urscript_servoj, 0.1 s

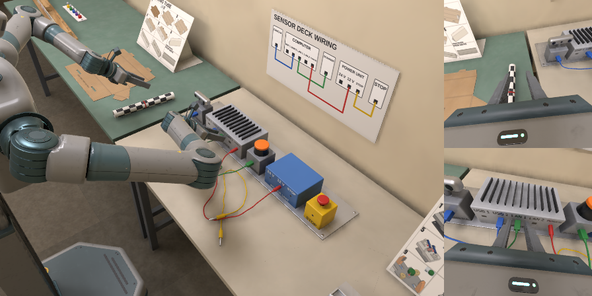R joints 69 24 -97 101 15 -75 -87, 735 -64 62, 77 1 -63, 1 -100 0, 36. L joints 85 65 -108 134 20 -67 -90, 611 318 165, 76 0 -65, 1 -100 0, 45. Torso joints 742. Base. Camera 42 -1052 1100, 43 60 -68, 81 -59 -1
servoj([1.2000, 0.4187, -1.6990, 1.7556, 0.2656, -1.3058, -1.5228]) # right
rq_move(184) # right
servoj([1.4836, 1.1288, -1.8890, 2.3364, 0.3495, -1.1709, -1.5679]) # left
rq_move(166) # left
set_torso([0.742])
set_base([0.000, 0.000, 0.0000])

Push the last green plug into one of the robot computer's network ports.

servoj([1.2038, 0.4214, -1.6975, 1.7683, 0.2693, -1.3156, -1.5229]) # right
set_base([0.000, 0.000, 0.0001])
